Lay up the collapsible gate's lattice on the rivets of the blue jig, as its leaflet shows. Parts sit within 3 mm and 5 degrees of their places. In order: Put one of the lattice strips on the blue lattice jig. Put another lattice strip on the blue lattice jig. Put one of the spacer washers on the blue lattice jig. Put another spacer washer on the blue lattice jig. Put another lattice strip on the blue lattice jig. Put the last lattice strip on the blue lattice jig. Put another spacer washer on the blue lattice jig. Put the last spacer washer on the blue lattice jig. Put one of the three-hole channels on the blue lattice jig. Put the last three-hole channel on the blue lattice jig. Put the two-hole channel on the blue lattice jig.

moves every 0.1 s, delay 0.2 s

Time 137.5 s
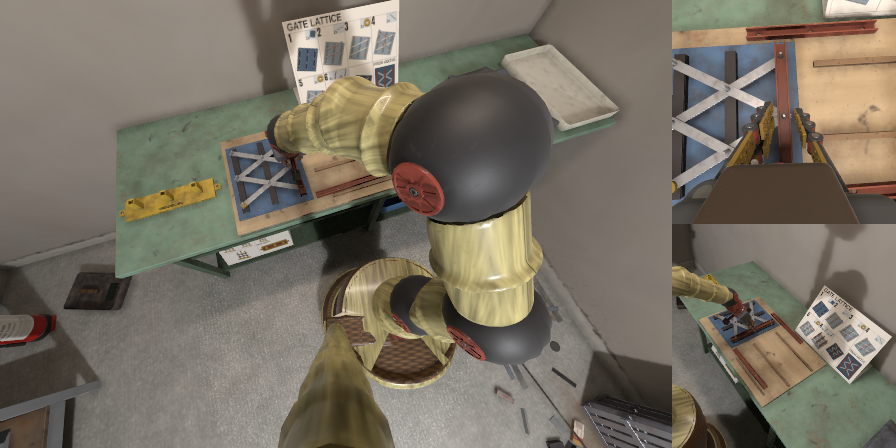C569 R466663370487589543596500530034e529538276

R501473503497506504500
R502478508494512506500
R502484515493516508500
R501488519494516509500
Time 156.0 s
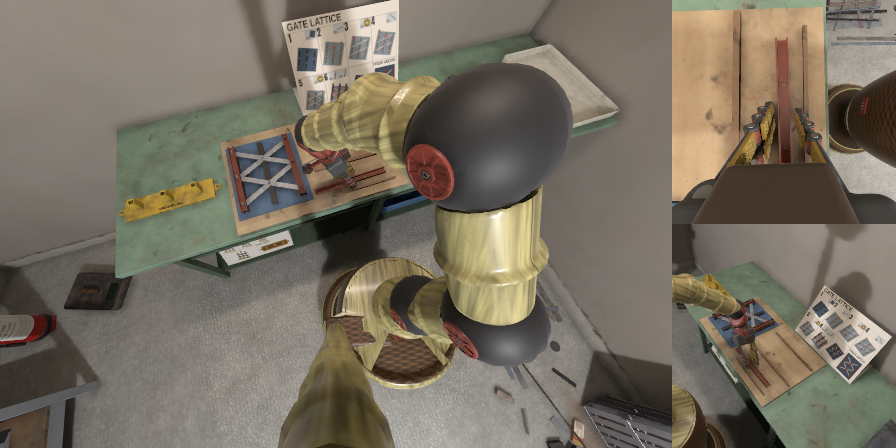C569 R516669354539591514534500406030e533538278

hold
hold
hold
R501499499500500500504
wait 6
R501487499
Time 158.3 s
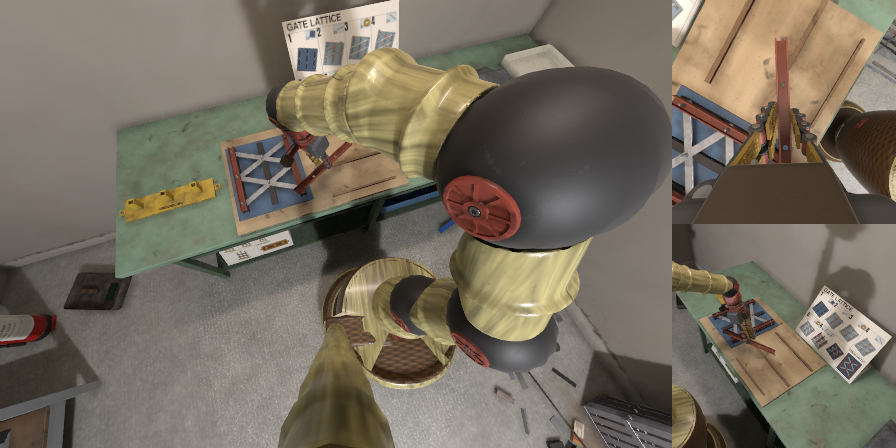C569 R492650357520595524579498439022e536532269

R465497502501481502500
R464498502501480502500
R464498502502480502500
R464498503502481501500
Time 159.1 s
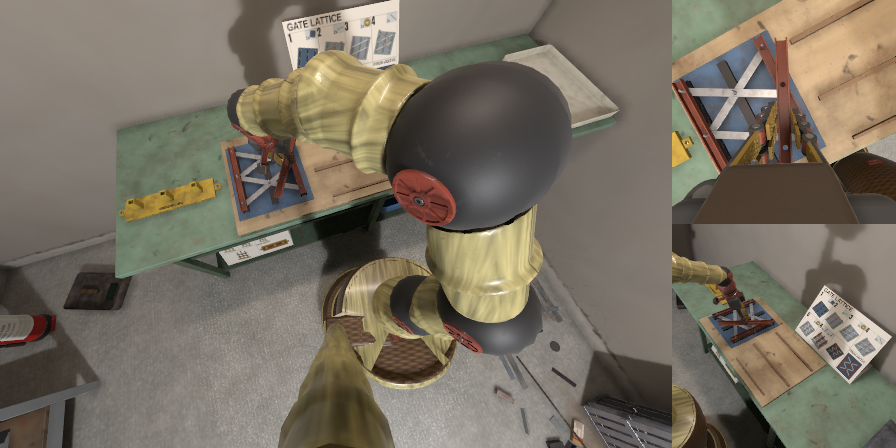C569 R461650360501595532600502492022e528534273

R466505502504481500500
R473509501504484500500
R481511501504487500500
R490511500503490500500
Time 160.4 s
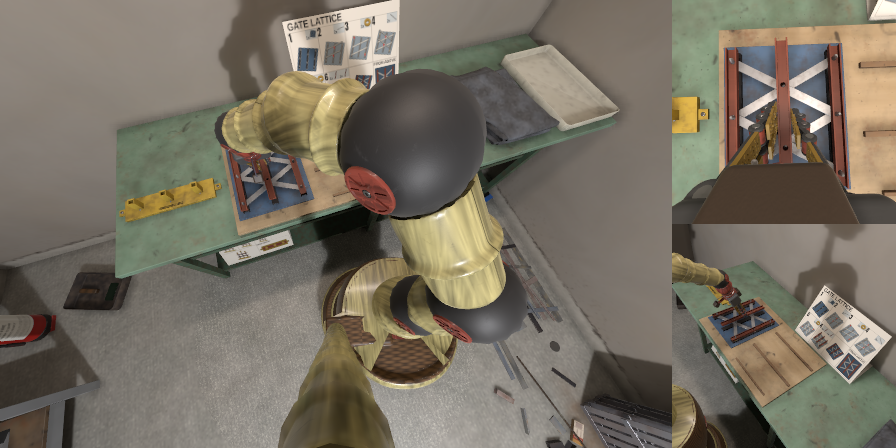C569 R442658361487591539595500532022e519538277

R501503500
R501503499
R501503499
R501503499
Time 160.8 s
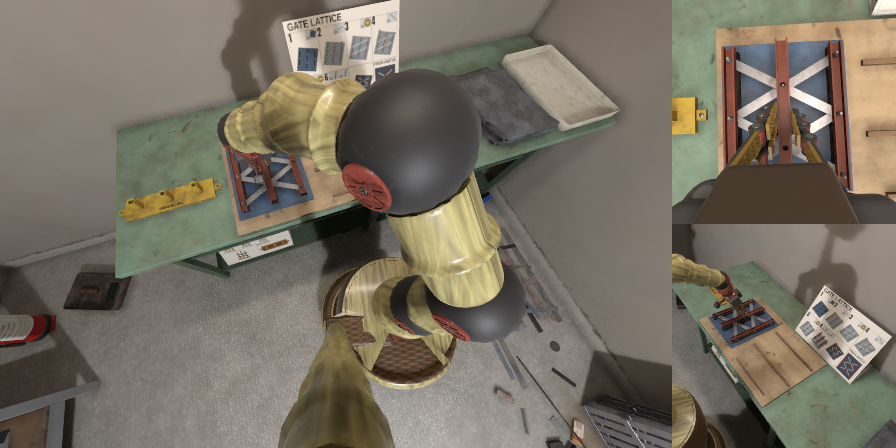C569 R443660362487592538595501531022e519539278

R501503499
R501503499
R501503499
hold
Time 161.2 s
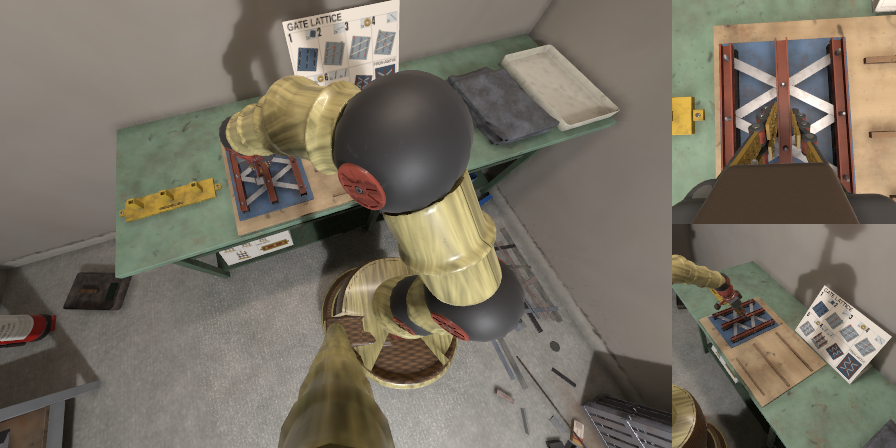C569 R443662362487592538595501531022e518539279

hold
R501498499500500500528
hold
hold
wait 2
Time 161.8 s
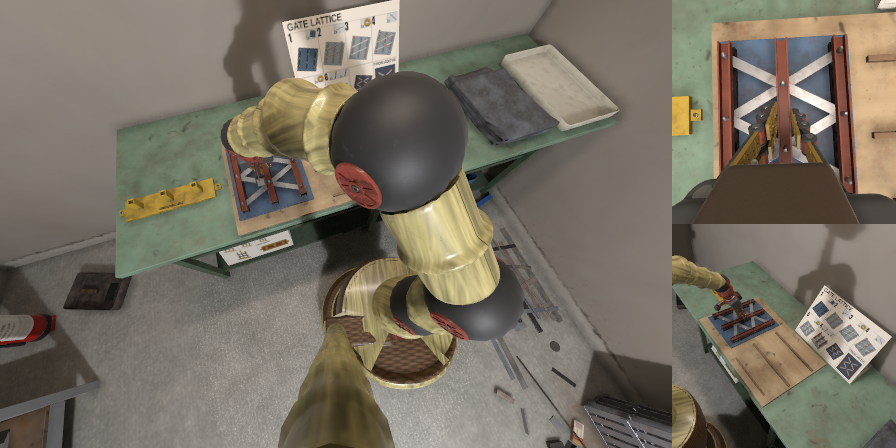C569 R442664362487592538595501531022e517540279

hold
hold
hold
hold
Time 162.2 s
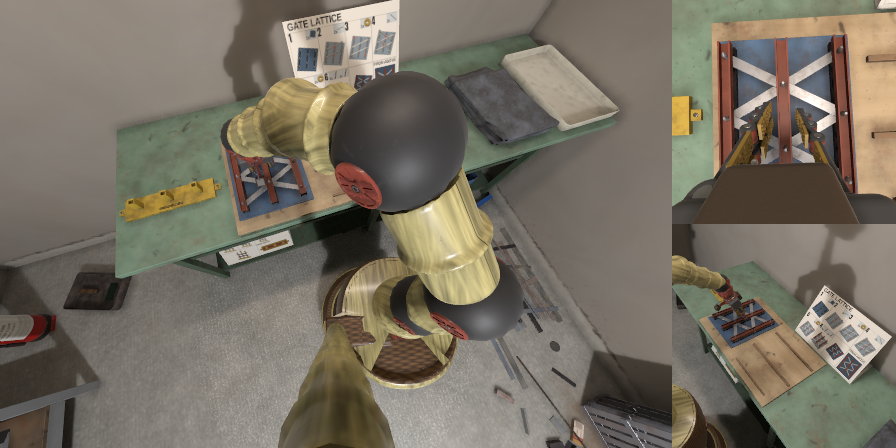C569 R442664362487592538595501531042e517540279

hold
R501497499
R502487499
R502474499500500501500
R501458499500499503500
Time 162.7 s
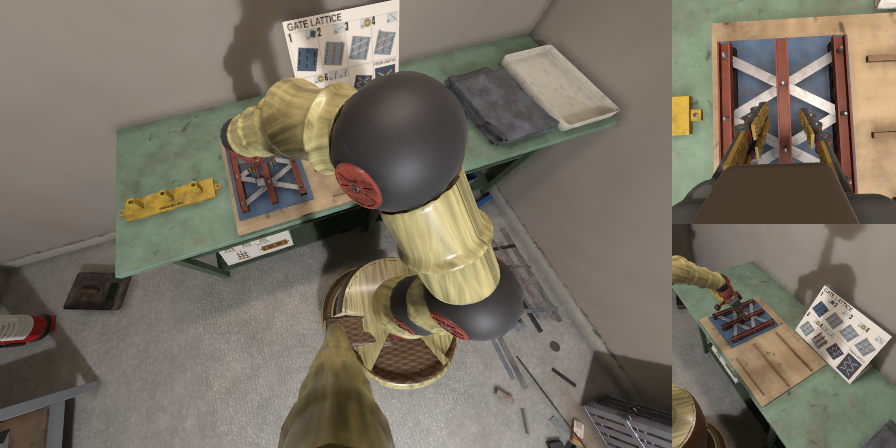C569 R443663362487592538595501531050e517540279

R502449498500499506500
R503443497499499507500
R506444494499499507500
R509446490499498507500
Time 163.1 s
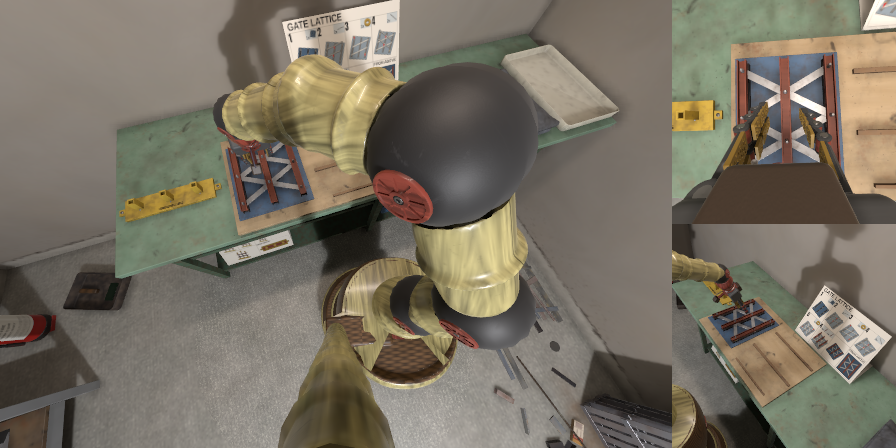C569 R443646361481591538595507532050e524535274

R515452485499498507500
R520468480499499506500
R522486476499499505500
R519497480499499503500
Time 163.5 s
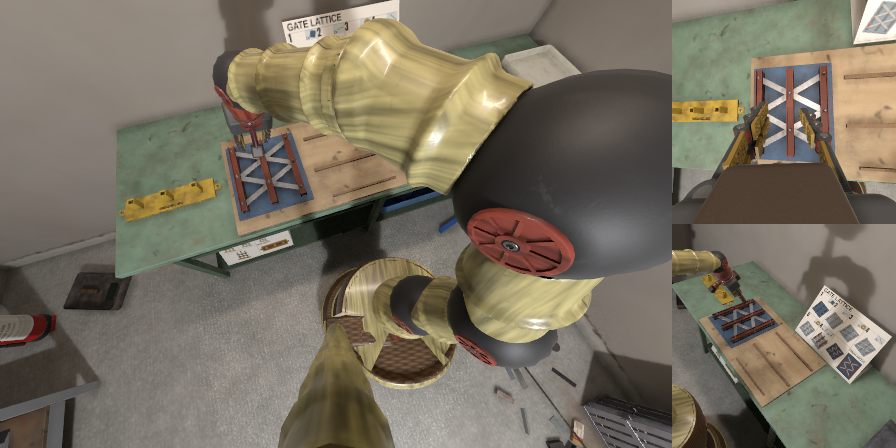C569 R447625357470589536592517534050e537529264

R514499486499500502500
R508499492
R504499496500500500500
R501498499
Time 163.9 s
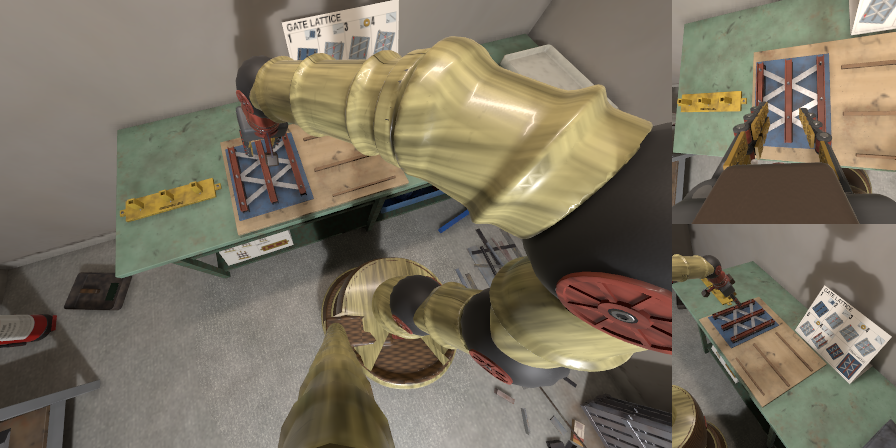C569 R454624350466587535591522534050e546528256

hold
hold
hold
hold
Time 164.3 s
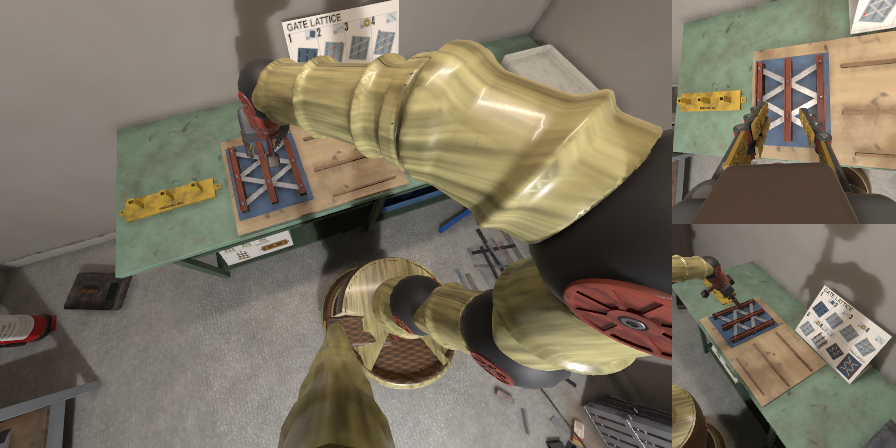C569 R454624349466587535591521535050e547528255

hold
hold
hold
hold
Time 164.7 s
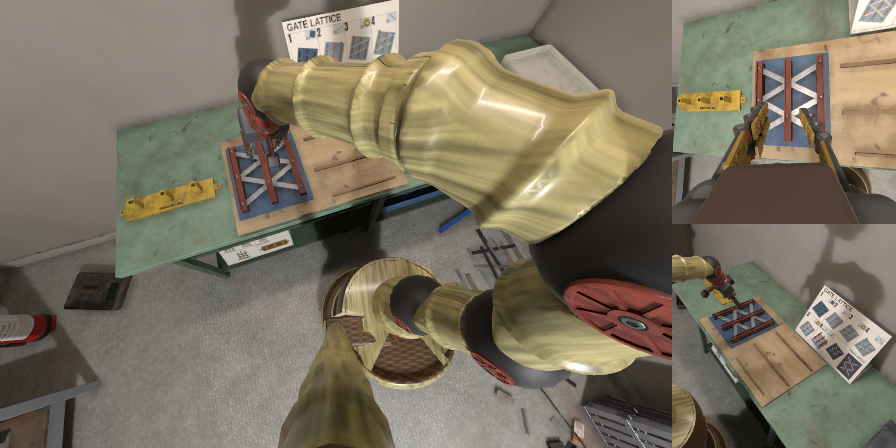C569 R454624349466587535591521535050e547528255

hold
hold
hold
hold
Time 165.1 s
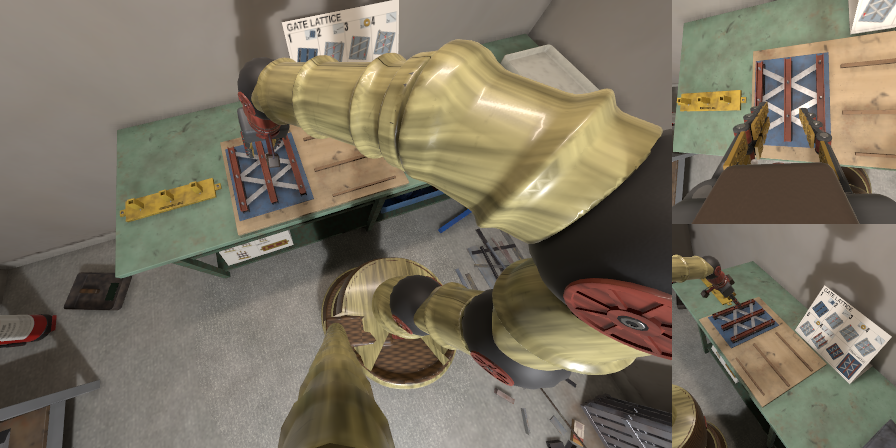C569 R454624349466587535591521535050e547528255

done
